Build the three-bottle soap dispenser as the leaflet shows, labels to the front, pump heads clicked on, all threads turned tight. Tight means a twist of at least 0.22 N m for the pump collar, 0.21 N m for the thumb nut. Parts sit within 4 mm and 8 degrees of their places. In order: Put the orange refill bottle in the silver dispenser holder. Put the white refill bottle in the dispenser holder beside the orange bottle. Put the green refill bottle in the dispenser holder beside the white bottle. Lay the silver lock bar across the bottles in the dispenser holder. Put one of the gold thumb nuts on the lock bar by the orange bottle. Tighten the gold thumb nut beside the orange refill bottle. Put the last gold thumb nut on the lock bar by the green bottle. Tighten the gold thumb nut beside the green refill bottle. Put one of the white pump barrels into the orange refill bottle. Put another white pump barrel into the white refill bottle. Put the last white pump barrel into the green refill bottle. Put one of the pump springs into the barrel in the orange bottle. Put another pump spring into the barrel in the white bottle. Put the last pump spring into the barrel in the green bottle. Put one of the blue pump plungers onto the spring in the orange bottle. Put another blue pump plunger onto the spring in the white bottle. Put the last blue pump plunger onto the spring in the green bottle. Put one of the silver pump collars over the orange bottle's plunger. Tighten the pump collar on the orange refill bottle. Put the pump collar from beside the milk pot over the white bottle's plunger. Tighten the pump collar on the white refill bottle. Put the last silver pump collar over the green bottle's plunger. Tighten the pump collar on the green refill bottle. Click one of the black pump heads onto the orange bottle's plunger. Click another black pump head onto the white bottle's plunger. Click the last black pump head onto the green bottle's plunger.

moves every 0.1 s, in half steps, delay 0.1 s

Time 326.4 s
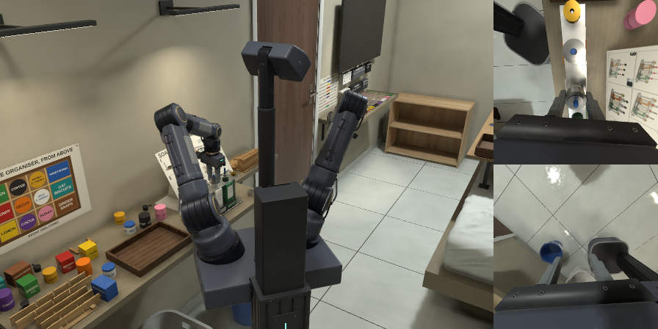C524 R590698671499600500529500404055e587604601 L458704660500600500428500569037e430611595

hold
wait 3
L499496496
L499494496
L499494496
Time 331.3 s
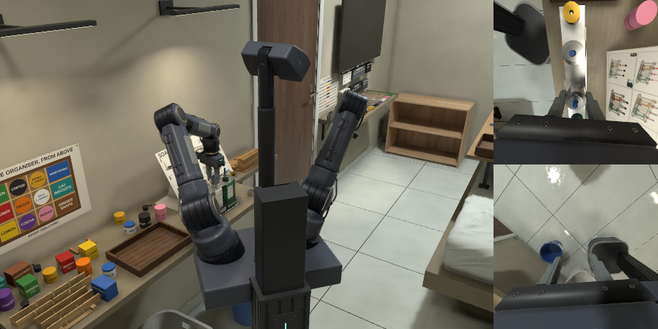C524 R590698671499600500529500404055e587604601 L457704660501600500427501569037e430610595

hold
hold
L499496496
L499494496
L500494500
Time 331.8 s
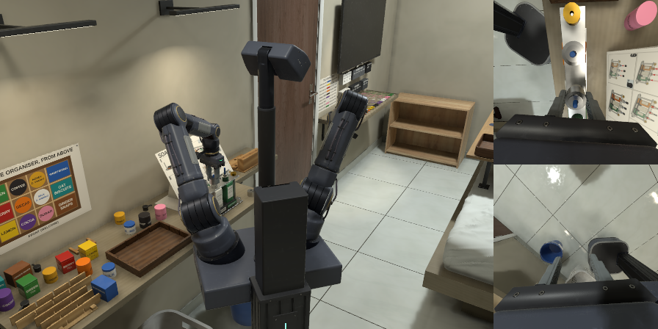C524 R590698671499600500529500404055e587604601 L457704660501600500427501569037e430610595

L502496502
L502500502
L500504500502500502500
L498508498
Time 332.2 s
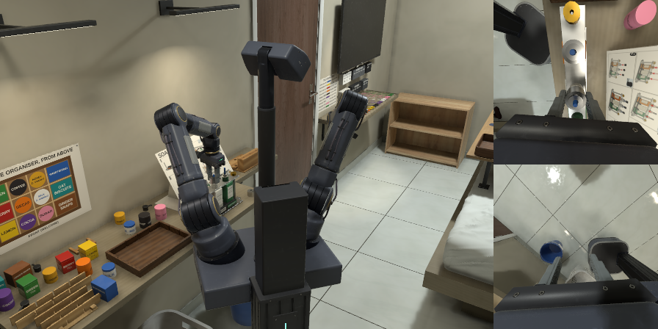C524 R590698671499600500529500404055e587604601 L458703660501600500427501569037e430610595

L498510498
L498510498
L498498498
hold
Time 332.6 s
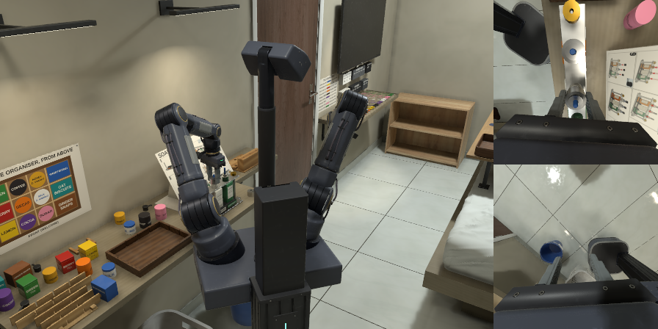C524 R590698671499600500529500404055e587604601 L458704660500600500428500569037e430610595

hold
hold
hold
hold
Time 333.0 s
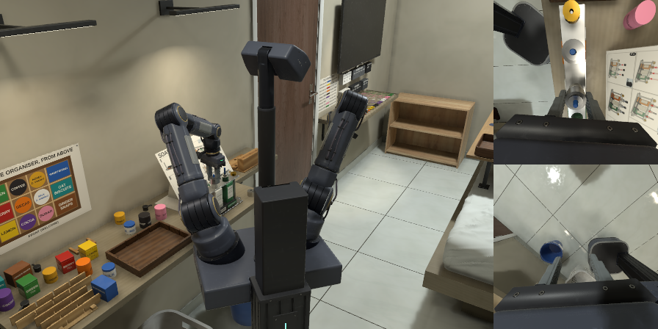C524 R590698671499600500529500404055e587604601 L458704660500600500427500569037e430610595

L498500498
L498502498
L498506498
L498508498
hold
L498506498
hold
L497506497
L498506498
L500504498
hold
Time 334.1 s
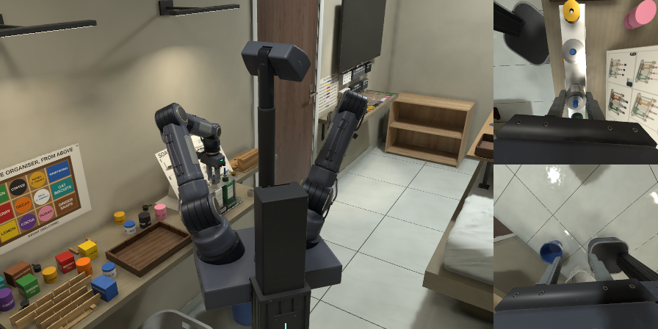C524 R590698671499600500529500404055e587604601 L458704660500600500427500569037e430610595

L499506496
L499506494
L497506493
L497504495
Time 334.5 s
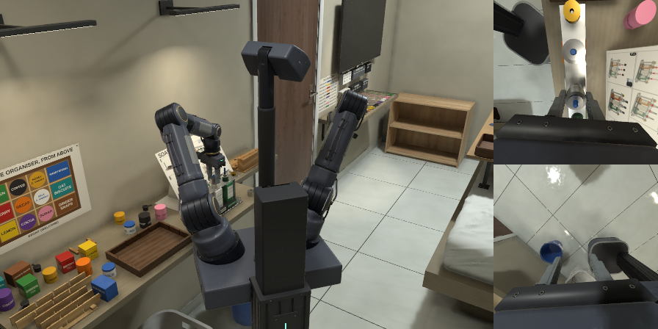C524 R590698671499600500529500404055e587604601 L458704660500600501427499569037e430610595

L497506497
hold
L495506497
L496506499
